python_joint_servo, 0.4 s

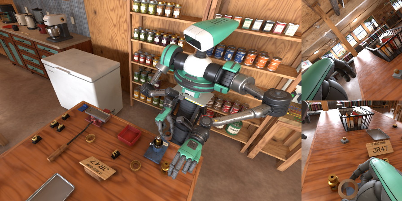R joints 42 11 -53 113 8 -87 94, 473 100 169, 21 58 -79, 94 -34 0, 25, tips 15 19 124, 16 72 125, 6 45 63, -10 42 56, -22 42 51. L joints 111 55 -118 101 20 -43 91, 657 251 242, 58 3 -81, -81 -4 -58, 46, tips 15 -16 124, 24 -77 125, 6 -77 125, -10 -40 66, -22 -39 59. Torso joints 368. Base. Camera 944 328 794, -62 -47 -62, -64 77 6
right.servo_j([0.725, 0.186, -0.921, 1.971, 0.139, -1.517, 1.637])
right.gripper.move(0.025)
right.move_thumb(0.015, 0.019, 0.124)
right.move_index(0.016, 0.072, 0.125)
right.move_middle(0.006, 0.045, 0.063)
right.move_ring(-0.010, 0.042, 0.056)
right.move_little(-0.022, 0.042, 0.051)
left.servo_j([1.939, 0.963, -2.065, 1.756, 0.351, -0.749, 1.588])
left.gripper.move(0.046)
left.move_thumb(0.015, -0.016, 0.124)
left.move_index(0.024, -0.077, 0.125)
left.move_middle(0.006, -0.077, 0.125)
left.move_ring(-0.010, -0.040, 0.066)
left.move_little(-0.022, -0.039, 0.059)
torso.move(0.368)
base.move(0.000, 0.000, 0.000)

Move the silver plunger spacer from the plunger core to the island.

right.servo_j([0.666, 0.129, -1.065, 1.857, 0.064, -1.344, 1.668])
right.gripper.move(0.010)
right.move_thumb(0.017, 0.040, 0.119)
right.move_index(0.018, 0.050, 0.119)
right.move_middle(0.006, 0.045, 0.062)
right.move_little(-0.021, 0.041, 0.052)
left.servo_j([1.938, 0.963, -2.065, 1.756, 0.350, -0.750, 1.588])
left.move_ring(-0.010, -0.040, 0.065)
